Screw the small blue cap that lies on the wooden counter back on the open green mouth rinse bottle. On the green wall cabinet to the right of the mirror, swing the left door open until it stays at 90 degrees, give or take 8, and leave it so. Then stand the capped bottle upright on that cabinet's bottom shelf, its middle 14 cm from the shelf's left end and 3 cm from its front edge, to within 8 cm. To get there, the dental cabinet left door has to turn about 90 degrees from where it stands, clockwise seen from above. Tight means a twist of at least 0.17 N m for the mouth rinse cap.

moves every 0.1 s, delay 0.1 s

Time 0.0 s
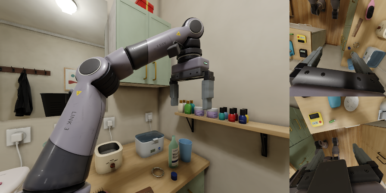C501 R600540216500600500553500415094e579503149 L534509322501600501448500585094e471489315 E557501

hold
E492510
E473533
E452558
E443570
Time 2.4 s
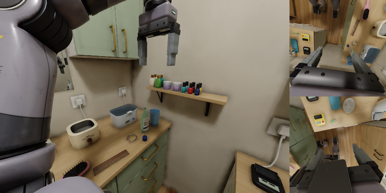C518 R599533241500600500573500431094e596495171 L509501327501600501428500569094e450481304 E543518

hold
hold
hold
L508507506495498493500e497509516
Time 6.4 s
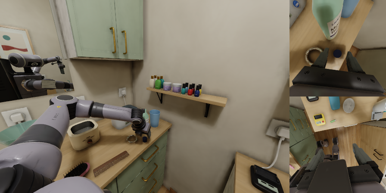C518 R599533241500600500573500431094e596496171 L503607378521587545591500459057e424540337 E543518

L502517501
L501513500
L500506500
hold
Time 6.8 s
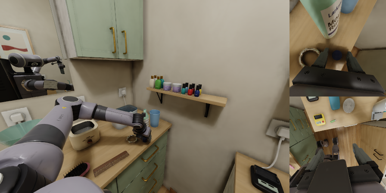C518 R599533241500600500573500431094e596496171 L504613379521587545591500459057e426542338 E543518

hold
L500500500500500500465
hold
hold
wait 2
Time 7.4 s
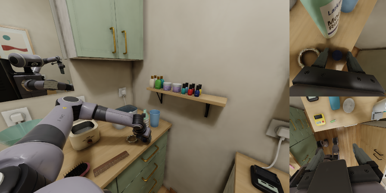C518 R599533241500600500573500431094e596496171 L504613379521587545591500459034e426542338 E543518

hold
hold
hold
L500490501
L500478502
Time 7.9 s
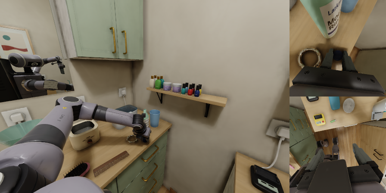C518 R599533241500600500573500431094e596496171 L504612379521587545591500459031e426541338 E543518

L499466502
L499460502
L500454503e494487496
L499452505e498485497
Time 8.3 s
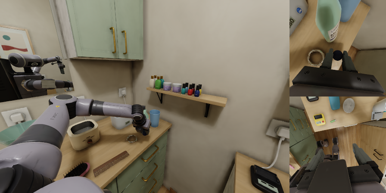C518 R599533241500600500573500431094e596496171 L503596380521587546591500458031e423538336 E543518

L498454509
L496459512
L494465517
L493472520
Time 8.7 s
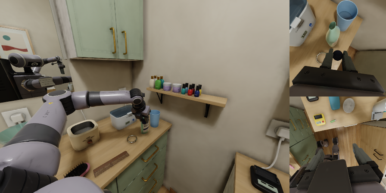C518 R599533241500600500573500431094e596496171 L501578385521587545591500459031e422534335 E543518

L493480519
L494486515
L497492509
hold
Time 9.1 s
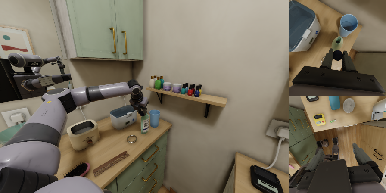C518 R599533241500600500573500431094e596496171 L499572391521587545591500459031e423533335 E543518

hold
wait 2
L500494501
L501487502500500499500
L502483505502500498500
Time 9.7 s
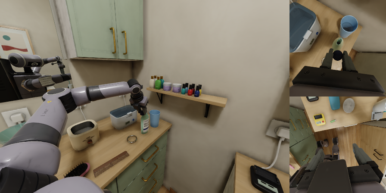C518 R599533241500600500573500431094e596496171 L499570391521587546591500459031e423532335 E543518

L503484508504500496500
L504488511507500494500
L504495513509500492500
L504500514509500491500
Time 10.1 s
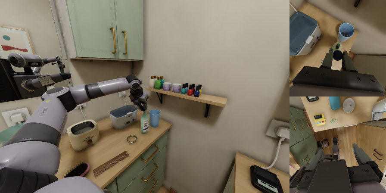C518 R599533241500600500573500431094e596496171 L500564395526582552591497458031e422533335 E543518

L504503513508500493500
L504504509505500496500
L502505505502500498500
L501503503
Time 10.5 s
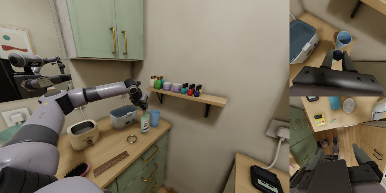C518 R599533241500600500573500431094e596496171 L502565399533574559590493458031e420535335 E543518

hold
L500500500
hold
hold
L500502500
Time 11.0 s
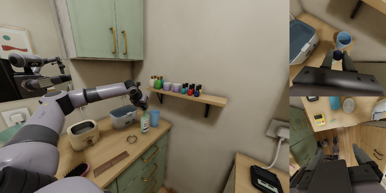C518 R599533241500600500573500431094e596496171 L502566400533574559590492458031e420535335 E543518

L500504500
L500505500
L500504500
L501502501
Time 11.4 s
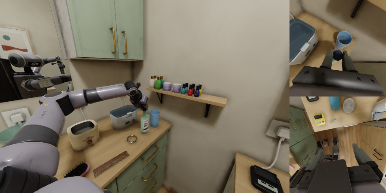C518 R599533241500600500573500431094e596496171 L502568400533574559590492458031e420535335 E543518

L502501502e502495500
L502500502
L502500502499500501500
L502502502496500504500
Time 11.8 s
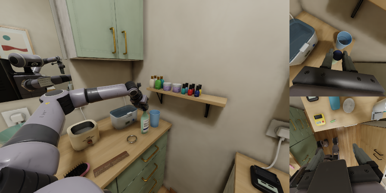C518 R599533241500600500573500431094e596496171 L503568401533574558591493458031e421534335 E543518

L502503502492500508500
L501504501490500510500
L500504500489500510500
L499505499493500506500
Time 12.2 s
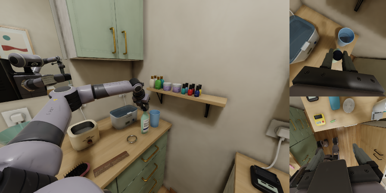C518 R599533241500600500573500431094e596496171 L503570401523585548591499459031e430530338 E543518

L500505499
L499506499
L499505500
hold
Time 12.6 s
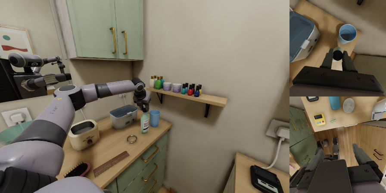C518 R599533241500600500573500431094e596496171 L503572401521586546591500459031e431531338 E543518

L500501501
hold
hold
hold
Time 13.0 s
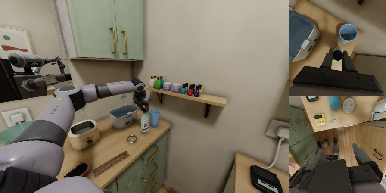C518 R599533241500600500573500431094e596496171 L503572401521587545591500459031e431531338 E543518

L500501500500500501525
hold
L500501500500500500500
hold
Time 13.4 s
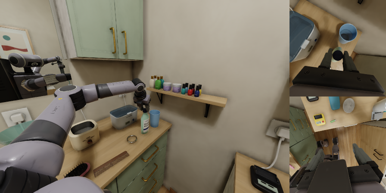C518 R599533241500600500573500431094e596496171 L503573401521587545591500459056e431531338 E543518

L500498500
L499492497501500500500
L496487492502500500500
L493489486507500499500
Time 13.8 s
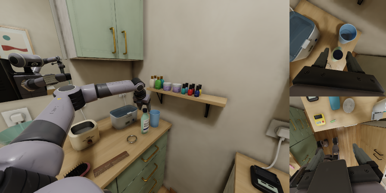C518 R599533241500600500573500431094e596496171 L502570399521586547591500459056e429530337 E543518

L490496481512500498505
L488507478518500497500
L488517479521501496513
L491522483522502493500
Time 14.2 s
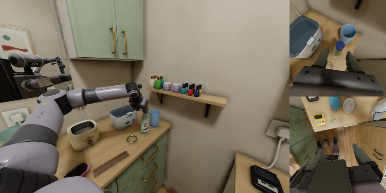C518 R599533241500600500573500431094e596496171 L498572391524571566591506459060e416537333 E543518

L493524488521504491516
L496526495518508489500
L497528502516512488500
L498529505513514488500
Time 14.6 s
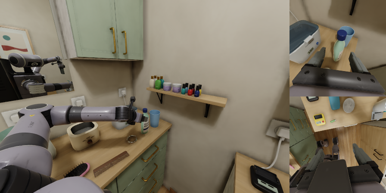C518 R599533241500600500573500431094e596496171 L495582389541546579588504452076e404547325 E543518

L498527506510514489500
L498523505508512492500
L498520503507510494503
L498517502506508494500
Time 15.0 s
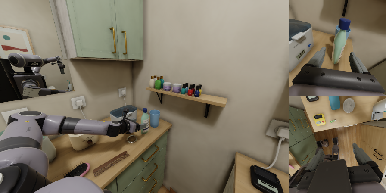C518 R599533241500600500573500431094e596496171 L495593391560530574578500437076e401550322 E543518

L499514501505507495500
L499510500505505496500
L499507499504504497503
L500504499
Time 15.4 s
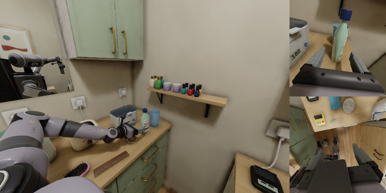C518 R599533241500600500573500431094e596496171 L494598391567522571573500431079e402550323 E543518

hold
hold
hold
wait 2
L505501506
